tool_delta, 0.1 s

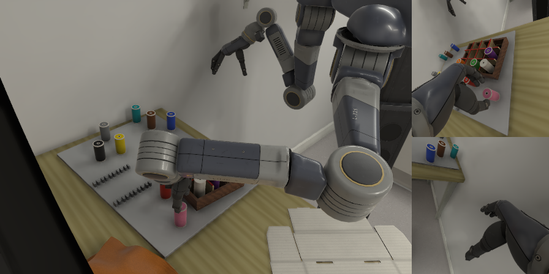R 116 515 1183, 0 100 0, -100 0 5, 96, tips 15 -12 123, 21 106 124, 4 106 125, -13 107 122, -28 104 102. L -31 537 528, 0 100 0, -13 0 -99, 40, tips 15 -19 124, 24 -74 125, 7 -75 126, -10 -40 66, -22 -39 59. Base. Camera 627, 3 57 82, 100 -5 0

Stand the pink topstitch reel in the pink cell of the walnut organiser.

R500500500500500500500 L500501501500500500495t500496500i500505500m500505500r500500500l501500499 B500500500
